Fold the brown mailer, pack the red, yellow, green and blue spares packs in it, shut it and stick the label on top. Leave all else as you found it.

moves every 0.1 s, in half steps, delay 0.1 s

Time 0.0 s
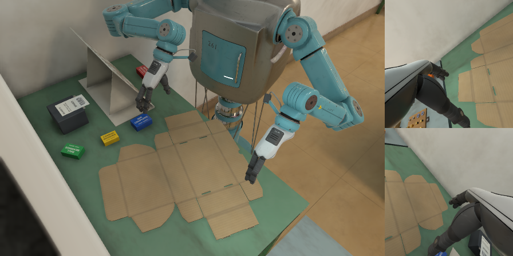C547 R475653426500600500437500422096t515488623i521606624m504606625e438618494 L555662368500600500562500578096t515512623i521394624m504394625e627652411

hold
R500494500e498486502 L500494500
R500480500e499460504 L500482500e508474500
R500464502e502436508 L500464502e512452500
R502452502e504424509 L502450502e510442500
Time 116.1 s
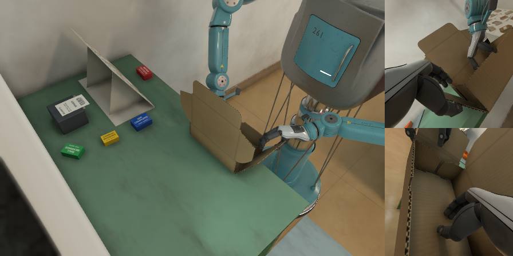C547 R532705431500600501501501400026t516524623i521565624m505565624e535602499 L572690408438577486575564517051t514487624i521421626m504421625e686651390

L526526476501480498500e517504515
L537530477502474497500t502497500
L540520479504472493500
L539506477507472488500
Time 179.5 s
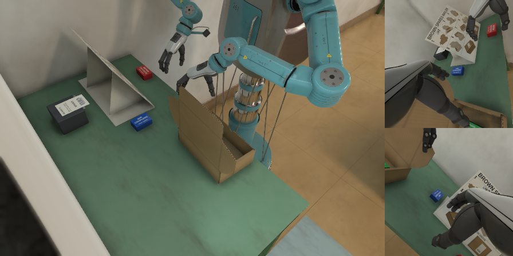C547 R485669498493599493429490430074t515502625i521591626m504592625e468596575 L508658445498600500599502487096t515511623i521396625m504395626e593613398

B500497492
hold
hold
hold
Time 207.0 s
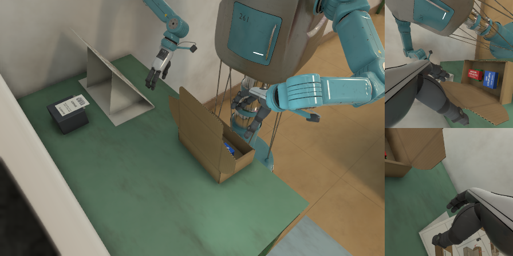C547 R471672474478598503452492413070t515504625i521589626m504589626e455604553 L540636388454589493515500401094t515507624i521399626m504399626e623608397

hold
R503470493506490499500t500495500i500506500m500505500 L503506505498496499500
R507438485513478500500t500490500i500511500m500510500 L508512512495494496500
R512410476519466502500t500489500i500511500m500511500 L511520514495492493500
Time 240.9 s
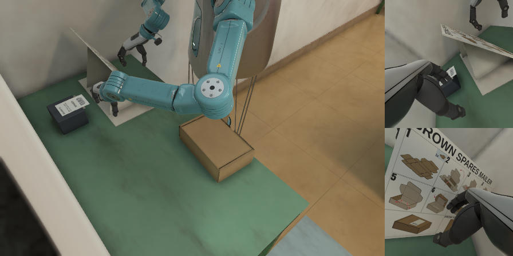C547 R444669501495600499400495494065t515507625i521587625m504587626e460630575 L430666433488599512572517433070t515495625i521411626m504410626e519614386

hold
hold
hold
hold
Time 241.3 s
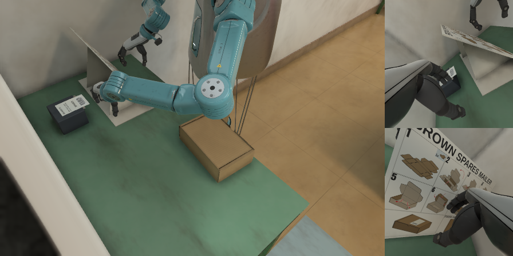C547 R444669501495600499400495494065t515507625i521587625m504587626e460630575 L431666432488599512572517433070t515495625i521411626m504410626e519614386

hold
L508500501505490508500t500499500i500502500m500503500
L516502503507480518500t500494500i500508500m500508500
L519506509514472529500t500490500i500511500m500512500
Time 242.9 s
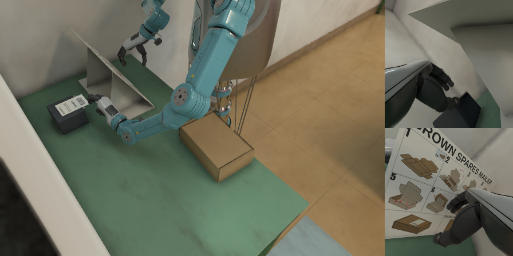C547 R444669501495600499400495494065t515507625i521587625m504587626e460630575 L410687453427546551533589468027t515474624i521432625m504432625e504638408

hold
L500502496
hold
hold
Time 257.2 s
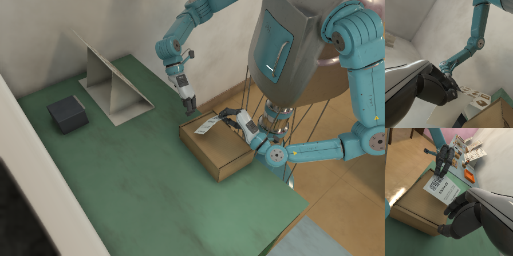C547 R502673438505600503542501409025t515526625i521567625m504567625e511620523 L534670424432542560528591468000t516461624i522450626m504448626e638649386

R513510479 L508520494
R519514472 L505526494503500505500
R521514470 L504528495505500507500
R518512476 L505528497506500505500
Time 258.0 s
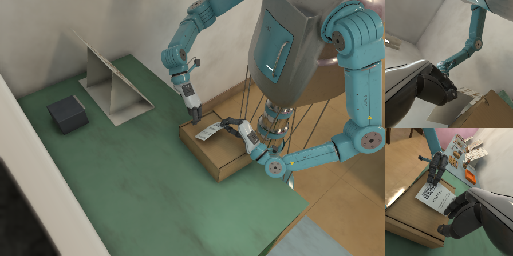C547 R507676430504600503542501409025t515526625i521567625m504567625e514622517 L536679422430535562522594473000t516461624i522450626m504448626e635652391

R500500500 L505518494503500503500t501493498m500502499
hold
hold
hold
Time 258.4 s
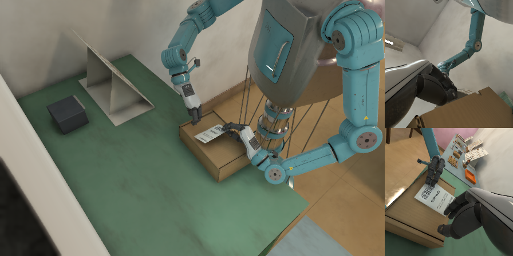C547 R507676430504600503542501409025t515526625i521567625m504567625e514622517 L538682420429532563520595475000t516461624i522450626m504448626e633654392

R516506479
R530514457
R540520445e516496451
R539524446e515488449
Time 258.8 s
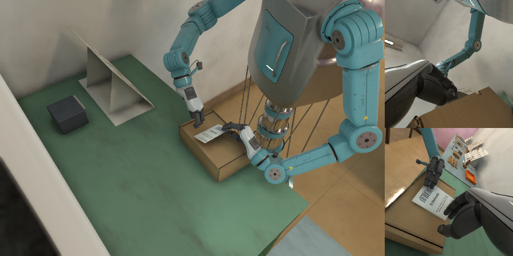C547 R510678426505600503542501409025t515526625i521567625m504567625e516623513 L538682421429532563520595475000t516461624i522450626m504448626e633654392

R527530460e517496459
R515536476e519508472
R508538488e519514482
R507532492e517512486
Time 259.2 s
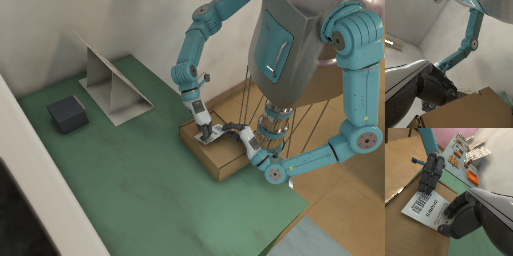C547 R515684417505600503542501409025t515526625i521567625m504567625e519622504 L538682420429532563520595475000t516461624i522450626m504448626e633654392

R504520495
L502500501502500501500
Rt500502499m500502501
Rt500503499i501501500
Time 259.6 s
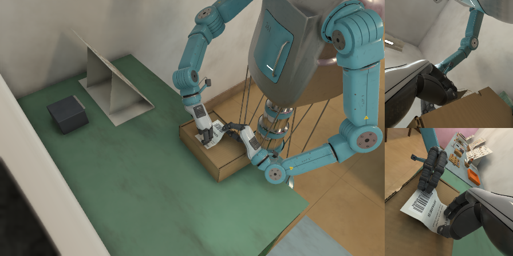C547 R516687416504600503542501409026t515524625i521567625m504565624e521623501 L538682421429532563520595475000t515461624i522450626m504448625e633654392

Rm500503501
Rt500504500m500504502 L500498500t501496499i499503499m500501500
Rt500503500m500503502 L498494499t500499500i500501500m500499500
Rt500506499i500498500m500501501 L498494499t500501500i500499500
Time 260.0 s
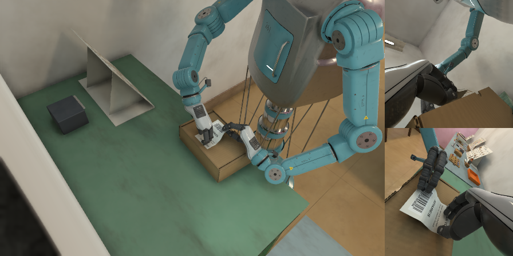C547 R516687416504600503542501409027t515524624i521566625m504565624e521623501 L538682421429531563520595475000t515461624i522449626m504448625e633654392

Rt500509498i499496499m500499500 Lt500501500i500498500m500498500
Rt500508498 Lt501502500i501494501m500497500
Rt500505499m500501500 Lt501502499i500495500m500497500
Rt500501500i500500501m500502501 L500500500t501507499i501486500m500492500
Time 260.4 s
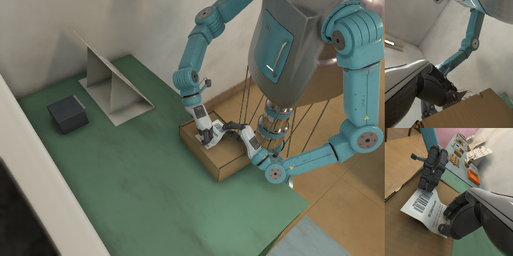C547 R516687416504600502542501409019t515530623i521564624m504564624e521623501 L538681421429531563520595475001t515464625i521450626m504446625e633654392

Rt500499501 Lt500508500i500494499
Lt500507500i500492499
Ri500502500 Li500496500
Rt500498500 Lt499503500
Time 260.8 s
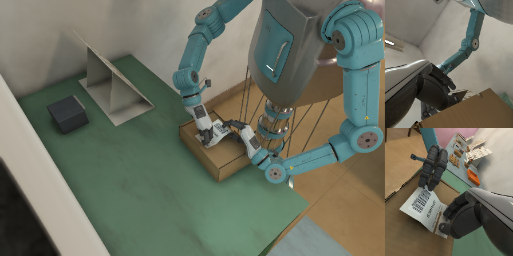C547 R516687416504600502542500409018t516531624i521563625m504564624e521623501 L538681421429531563520595475016t516471624i522441625m504439625e633654392

Ri500503500m500503501 Lt499501500
Rt500497501 L506500500
L512500505t499499500
L519500509
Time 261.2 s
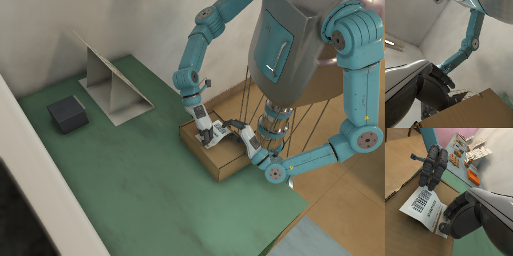C547 R516687416504600502542500409018t516531623i521564624m504564623e521623501 L538681421429531563520595475020t516473624i522438626m504439625e633653392

Rt499496501 L523500510t500497500
L531500511t503496500
L533500510t505494500
L535500509t507493500
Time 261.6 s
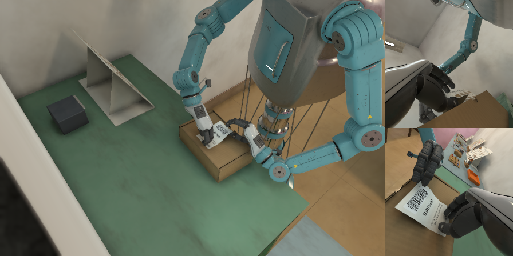C547 R517687416505600502542500409019t517531624i521565625m505565624e521623501 L542681423429531563520595475022t510475625i522438626m504439625e637653393

L536498507t508493499e532490509
L543494503t509493499e536484507
L548488497t506495499e540478500
Rt498496501i501501501m499501502 L550480485t504497499e543472493
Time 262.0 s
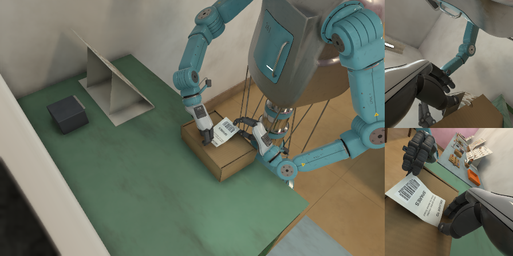C547 R517687416505600502542500409021t517530624i521566625m505566624e521623501 L549681424429531563520595475016t516469624i522438626m504439625e643650394

Rm499502502 L552474477
Rt498495501 L555468468t500500499
Rt497495500i500502500m500503502 L554464462t498501500
L548464460t497502501
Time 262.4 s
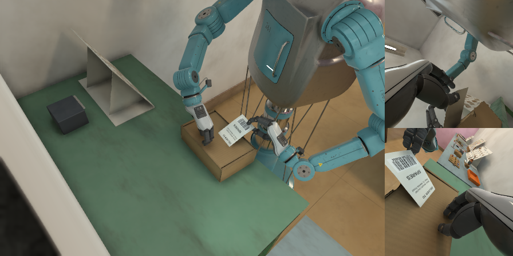C547 R517687416505600502542500409022t516529624i521566625m504565624e521623501 L561676419429532563520595475013t520466623i522438626m504439625e653643391

Rt498495500m500504502 L541466462t497502501
Rt499497501m500504503 L530472468t498502501
L517480478t498502501
Rt501502500i500499500m500502501 L506490487
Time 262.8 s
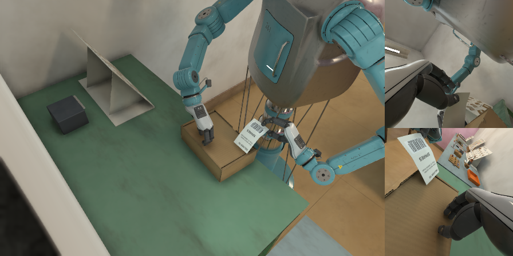C547 R517687416504600502542500409026t514525624i521567625m504565624e521623501 L570669412429532563520595475015t516469624i522438626m504439625e660635388

Rt501507498i500495499m499500500 Lt499501500
Rt501506499i500496499
Ri500498500m500500501
Rt500501500
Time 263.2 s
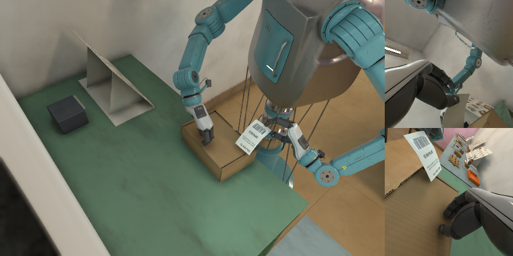C547 R517687416504600502542500409020t515530623i521564624m504565624e521623501 L571667410429531563520595475017t515470625i522438626m504439625e661633387

Ri500501500
Rt500499500i500501500 Lt499500499
Ri500502500m500501501
R499498507t500498500 L486494504497502497500
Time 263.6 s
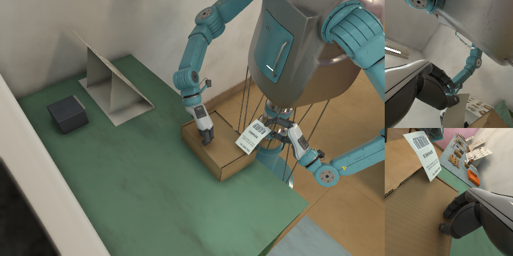C547 R517687416504600502542500409019t515531623i521564625m504565624e521623501 L571667410429531563520595475017t515470624i522438626m504439625e660634387

R504476511t500498501 L461484511494504495500
R494458522t500497501i500502501m500502501 L436478516490504494500
R475454544e461476551 L419478520488504492500t501500501
R460466558m500501500e463478558 L411484523489502491500
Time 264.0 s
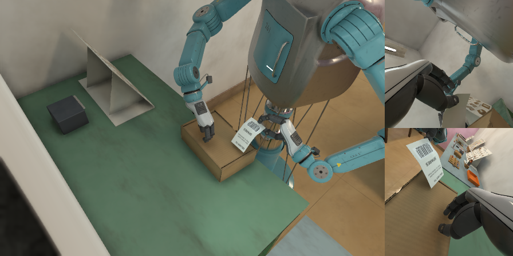C547 R517683418504600503542501409023t515528624i521566625m504566625e519622505 L564665412431536563522593471017t514470624i522438626m504439625e658634384

R461478554 L405494524491500492500
R474486533 L411504520491500495500
R488494514 L416512517491500495500
L437524511494500495500t500499500
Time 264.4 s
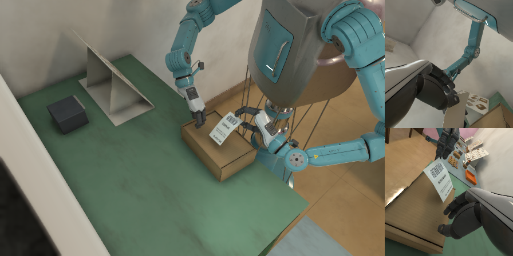C547 R509677428504600503542501409025t515527624i521567626m504567625e513619515 L545663417434544561526590464017t515471625i522438626m504439625e646639378

L465538504e465528512
L492546503
L511544509
L518542513
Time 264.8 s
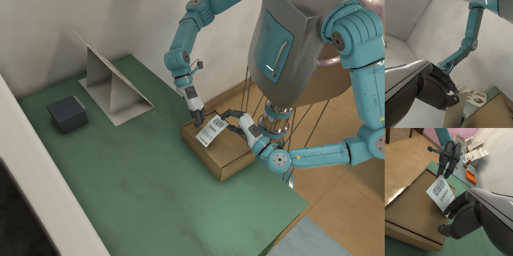C547 R509677429504600503542501409025t515527624i521567626m504567625e513619516 L536670419435547560528588462016t515470625i522438626m504439625e637645379

R500500500 L518542513t500500499
L514542512
L512540508
L508532507t500501500
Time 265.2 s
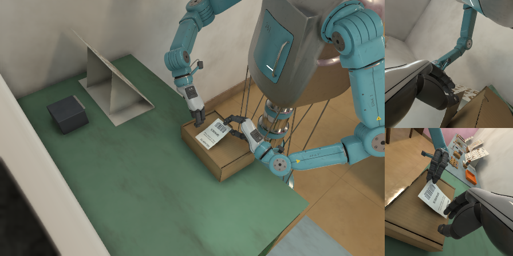C547 R509677429504600503542501409025t515527624i521567626m504567625e513619516 L540679421435547560528588462016t515469624i522438626m504439625e638647384

hold
L502504501
hold
hold
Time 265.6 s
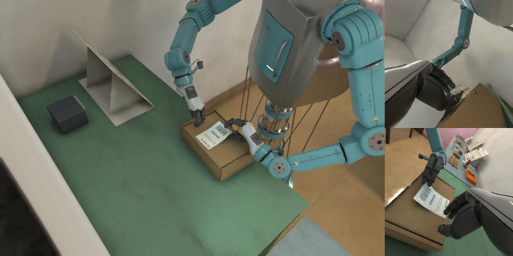C547 R509677429504600503542501409025t515527624i521567626m504567625e513619516 L541683422435547560528588462017t515470624i522438626m504439625e637649385

hold
R514510478 Lt500500501
R529520454
R541530438
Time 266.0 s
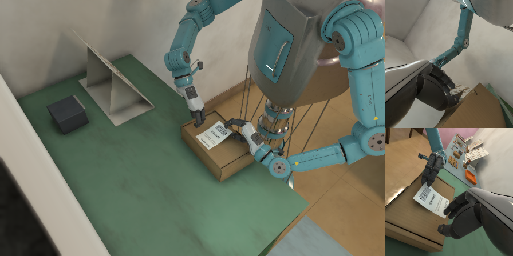C547 R510678427505600503542501409025t515527624i521567626m504567625e513619514 L541683422435547560528588462017t515470624i522438626m504439625e637649385

R538536438
R528542456
R514542478
R504528493
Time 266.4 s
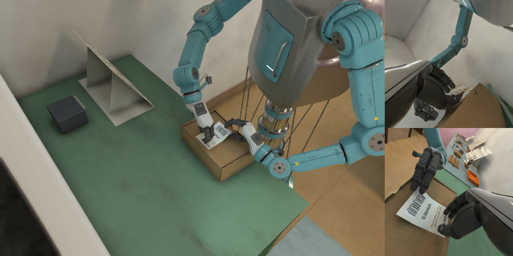C547 R517685415505600503542501409025t515527624i521567626m504567625e521622501 L541683422435547560528588462017t515470625i522438626m504439625e637649385

R500512500i500501500
R502494504i500502500m500502502 Lt500500499
R506480508i500502500
R518476516e477490530
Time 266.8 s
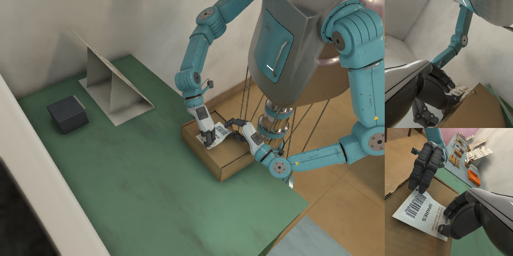C547 R518687414504600503542501409025t515527624i521566625m504566625e522623500 L541683422435547560528588462017t515470625i522438626m504439625e637649385

R528486522e478496534
R522506517m500500499
R510522506
R502526501
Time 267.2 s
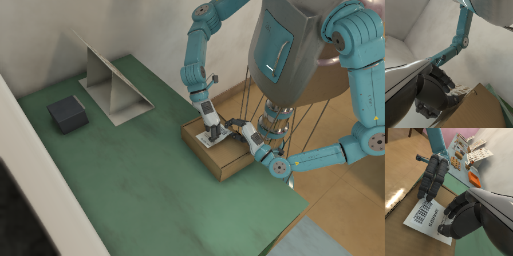C547 R523684418504600503542501409026t515527624i521567625m504567626e519622506 L541683422435547560528588462017t515470624i522438626m504439625e637649385

R500522500
R499516502 Lt501500501
R500512503m499501501
R502496504 Lt502498500
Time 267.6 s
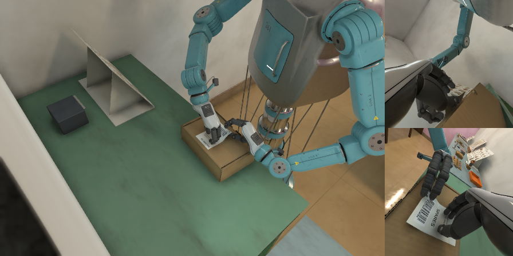C547 R523687417504600502542500409026t516526624i521567625m505567624e520624505 L541683422435547560528588462018t514472624i522438626m504439625e637649385

R506480508m499501502 L498500499
R520478517m500500501 L498500499
R530488523 L498500499t501499500
R522506517
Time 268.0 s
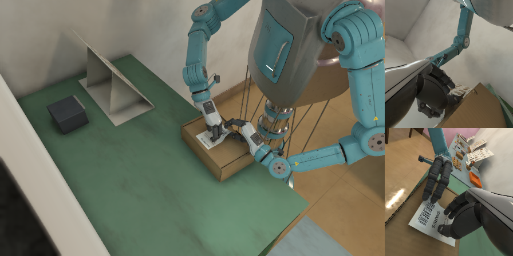C547 R525684419504600503542501409026t515527624i521567625m504568626e518623508 L541683422435547560528588462017t516470624i522438626m504439625e637649385

R508520507 L498502499
R500526500 L498502499
R501524498
R499518502m500501500
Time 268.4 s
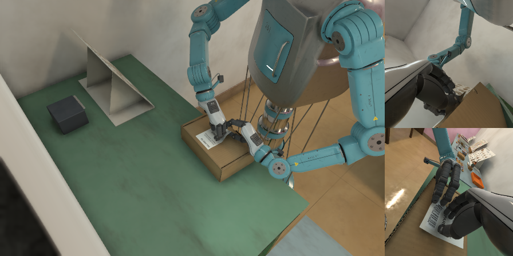C547 R528687421504600503542500409025t515527624i521567625m504566625e518625510 L540684421435547560528588462016t516470625i522438626m504439625e637649385

Lt499500500
Rm500503501
hold
Rm500503502
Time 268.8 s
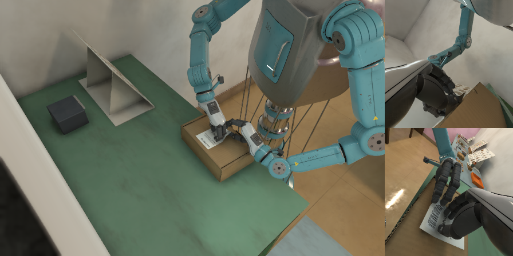C547 R528687421504600502542500409024t515527624i521567625m504565624e518625510 L540684422435547560528588462017t515470625i522438626m504439625e637649385

hold
Rt499499500m500504502
Ri500500501m500504503
hold
Rm500505503 L500500500502500494500
L503500500508500488500t500501500
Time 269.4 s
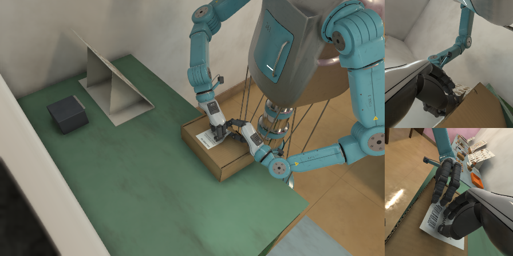C547 R528687421504600502542500409024t515527624i521566626m504565624e518626510 L540684422435547560528588462017t515470625i522438626m504439625e637649385

Rm500506503 L503500500509500487500
Rm500507503 L506500500509500487500
L506500500509500487500t502499499
Ri500502500 L507500501512500486500t503498499
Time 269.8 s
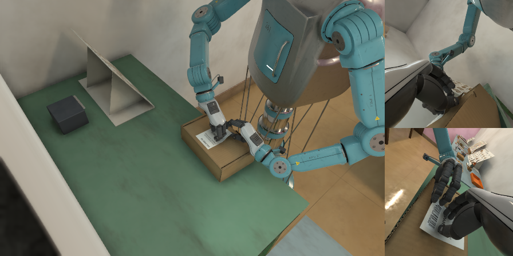C547 R528687421505600501542499409024t515527624i521566626m504565624e518626510 L541684422440549563537587467019t512473625i522438626m504439625e638648384

Rt499499501m500508504 L510498501512500486500t504497499
L514498502510500485500t505496500
Rm499509504 L516498500510500485500
Ri500500499 L513498501512500484500t500497500
